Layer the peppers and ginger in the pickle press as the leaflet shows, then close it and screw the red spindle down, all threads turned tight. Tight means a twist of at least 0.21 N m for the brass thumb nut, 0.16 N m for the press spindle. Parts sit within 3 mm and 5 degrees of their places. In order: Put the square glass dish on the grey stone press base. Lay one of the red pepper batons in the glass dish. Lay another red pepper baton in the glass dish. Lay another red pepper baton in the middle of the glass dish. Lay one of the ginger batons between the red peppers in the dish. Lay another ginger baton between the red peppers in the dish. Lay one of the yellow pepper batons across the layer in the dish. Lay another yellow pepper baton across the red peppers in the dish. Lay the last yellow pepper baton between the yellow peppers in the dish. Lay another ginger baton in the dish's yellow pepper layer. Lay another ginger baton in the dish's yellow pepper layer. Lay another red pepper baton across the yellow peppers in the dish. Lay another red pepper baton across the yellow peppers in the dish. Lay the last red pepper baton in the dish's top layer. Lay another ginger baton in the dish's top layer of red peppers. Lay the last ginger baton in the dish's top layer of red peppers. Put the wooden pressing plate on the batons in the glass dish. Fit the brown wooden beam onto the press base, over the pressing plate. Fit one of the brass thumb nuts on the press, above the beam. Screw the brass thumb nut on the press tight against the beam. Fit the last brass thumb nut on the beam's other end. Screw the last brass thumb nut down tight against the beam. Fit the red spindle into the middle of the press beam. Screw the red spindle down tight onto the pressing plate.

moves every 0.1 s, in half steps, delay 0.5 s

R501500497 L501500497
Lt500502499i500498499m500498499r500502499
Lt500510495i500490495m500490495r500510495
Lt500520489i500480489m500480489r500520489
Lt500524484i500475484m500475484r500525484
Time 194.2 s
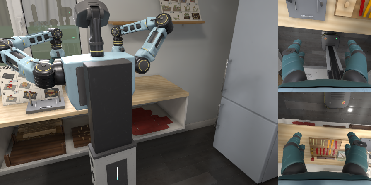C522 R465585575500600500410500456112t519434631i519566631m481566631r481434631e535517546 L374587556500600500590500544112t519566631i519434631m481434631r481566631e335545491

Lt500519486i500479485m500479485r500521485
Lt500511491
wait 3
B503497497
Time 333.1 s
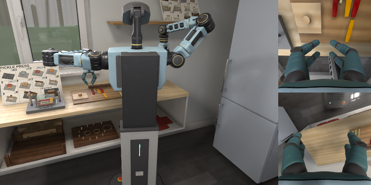C522 R544585613500600500400500491112t519434631i519566631m481566631r481434631e598516560 L410628610499600499593502536025t519521631i519480631m481479631r481521631e369564547

L532582512e526520544
L514564504
L504540501
hold
hold
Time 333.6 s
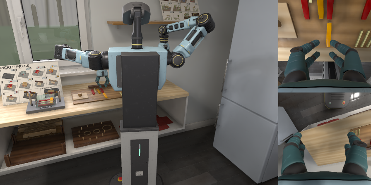C522 R544585613500600500400500491112t519434631i519566631m481566631r481434631e598516560 L430640620499600499593502536025t519521631i519480631m481479631r481521631e378563570

hold
hold
hold
hold
hold
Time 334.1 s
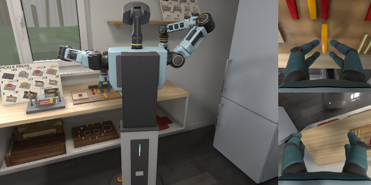C522 R544585613500600500400500491112t519434631i519566631m481566631r481434631e598516560 L432649621499600500593501537025t519521631i519480631m481479631r481521631e380565573

L499500498
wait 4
L499498498
hold
hold
L499508498
L499518498499502498500
L497534497
L497542497
L497544499
L499536498
L499524498
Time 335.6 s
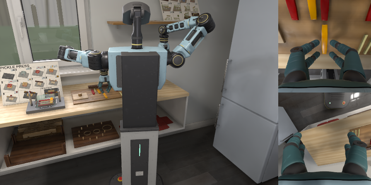C522 R544585613500600500400500491112t519434631i519566631m481566631r481434631e598516560 L432649621499600500593500537025t519521631i519480631m481479631r481521631e380565573

hold
hold
Lt500495500i500505500m500505500r500495500
L501500497
Lm500505500r500495500
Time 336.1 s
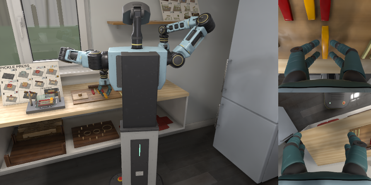C522 R544585613500600500400500491112t519434631i519566631m481566631r481434631e598516560 L431657621500600500593500536025t519521631i519480631m481479631r481521631e381568574

Lt500498499i500504499m500504499r500496499
Lt500497499i500507498m500506498r500494498
hold
Lt500497499
hold
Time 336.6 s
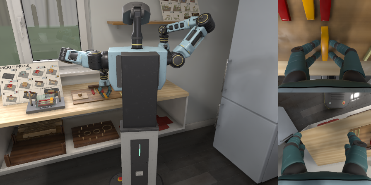C522 R544585613500600500400500491112t519434631i519566631m481566631r481434631e598516560 L431658621500600500593500536018t519517631i519482631m481483631r481518631e381569574

Li500505498
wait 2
L499486498
L499470498
L499440498
L499414496
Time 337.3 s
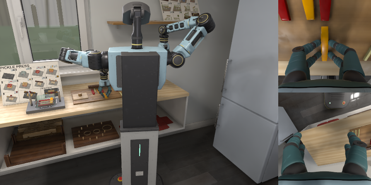C522 R544585613500600500400500491112t519434631i519566631m481566631r481434631e598516560 L432658621500600500593500536017t519516631i519484631m481484631r481516631e381569574

L489396493
L471390484
L438400473
L405414458
L380432446
L367444440
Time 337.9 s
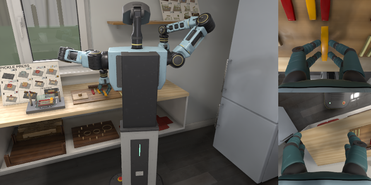C522 R544585613500600500400500491112t519434631i519566631m481566631r481434631e598516560 L431651621500600500593500536017t519516631i519484631m481484631r481516631e380567572

L362450435
L360454436
L359456434
L359460434e502536387
L356468433e508540400
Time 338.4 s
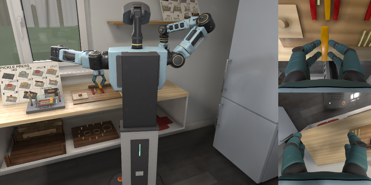C522 R544585613500600500400500491112t519434631i519566631m481566631r481434631e598516560 L420633616500600501593499536017t519516631i519484631m481484631r481516631e372563557

L355478434e512542411
L355488434
L355494434
L354498432
L354500432e514518455
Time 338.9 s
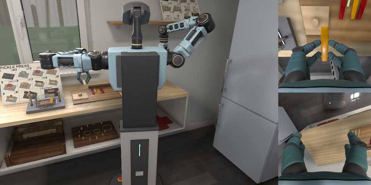C522 R544585613500600500400500491112t519434631i519566631m481566631r481434631e598517560 L391623604501600501593499536017t519516631i519484631m481484631r481516631e368570528

L352500432499498503500e510512469
L354500432e507512483
L360500436
L374498440
L399498452
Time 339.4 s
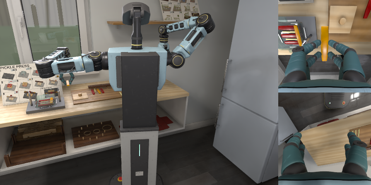C522 R544585613500600500400500491112t519434631i519566631m481566631r481434631e598517560 L363621592501600501593499536017t519516631i519484631m481484631r481516631e371575515

L428498463
L458498476
hold
L492498494
hold
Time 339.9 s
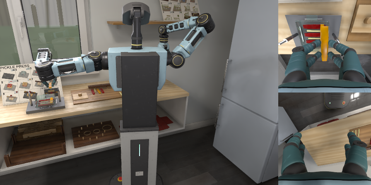C522 R544585613500600500400500491112t519434631i519566631m481566631r481434631e598516560 L337621580501600500593499537017t519516631i519484631m481484631r481516631e372576513

hold
hold
hold
hold
L505496496
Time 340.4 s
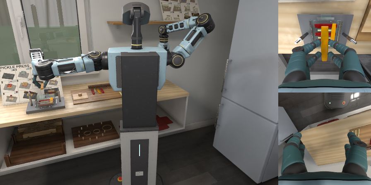C522 R544585613500600500400500491112t519434631i519566631m481566631r481434631e598516560 L330621577501600500593499537017t519516631i519484631m481484631r481516631e372575514

hold
hold
hold
hold
hold
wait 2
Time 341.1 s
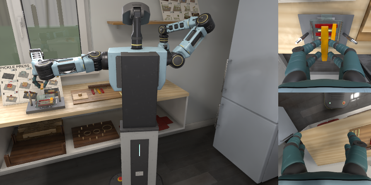C522 R544585613500600500400500491112t519434631i519566631m481566631r481434631e598516560 L330621577500600500593500537017t519516631i519484631m481484631r481516631e372575513

hold
L504508499
L504524499
L506552498
L505578496e502510495
L505600496e503514497
L503612497
L503606497
L502592495
L503570497
L502550495t500498499i500504499m500504499r500496499
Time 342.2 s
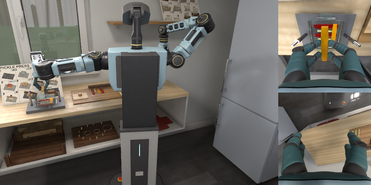C522 R544585613500600500400500491112t519434631i519566631m481566631r481434631e598517560 L330630577500600500593500537017t519516631i519484631m481484631r481516631e372576513

L501528497t500499500i500501500m500501500r500499500
Lt500501500i500499500m500499500r500501500
Lt500503500i500497500m500497500r500503500
L502500499t500502500i500498500m500498500r500502500
hold
